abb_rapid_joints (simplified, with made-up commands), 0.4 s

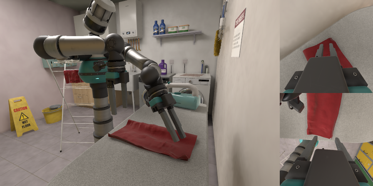R joints 89 14 -90 72 -91 89 -161, 478 -7 995, 0 1 -100, 62 -78 -1, 62. L joints 65 17 -64 58 32 -66 50, 654 126 931, 60 10 -79, 15 -99 -2, 20. Torso joints 288. Camera 959 -147 1174, -88 41 -24, 43 90 -3
T_ROB_R: MoveAbsJ [89.0,14.0,-89.8,71.7,-90.7,89.0,-160.7], v10, fine, tool0;
T_ROB_R: g_MoveTo 62.2;
T_ROB_L: MoveAbsJ [64.7,16.8,-64.3,58.4,31.7,-65.7,49.8], v10, fine, tool0;
T_ROB_L: g_MoveTo 20.2;
Set_torso [288.4];

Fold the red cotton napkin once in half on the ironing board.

T_ROB_R: MoveAbsJ [90.0,15.9,-89.3,62.9,-90.1,90.0,-171.4], v150, fine, tool0;
T_ROB_L: MoveAbsJ [63.2,9.2,-66.4,46.3,19.7,-58.0,61.3], v150, fine, tool0;
